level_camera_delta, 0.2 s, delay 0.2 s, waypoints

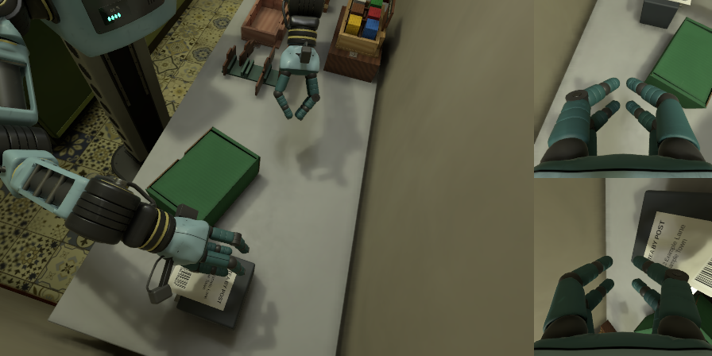R -24 515 128, 71 70 -9, -69 72 9, 26, tips 19 -21 131, 19 21 131, -19 21 131, -19 -21 131. L 96 492 450, -3 74 -67, -100 0 4, 8, tips 19 12 131, 19 -12 131, -19 -12 131, -19 12 131. Base. Camera 653, 6 87 49, 100 -7 0

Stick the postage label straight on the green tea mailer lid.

R496496504500499500499t500500500i500500500m500500500r500500500 L496496504500500500501t500501499i500500500m500500500r500500500 B440525406
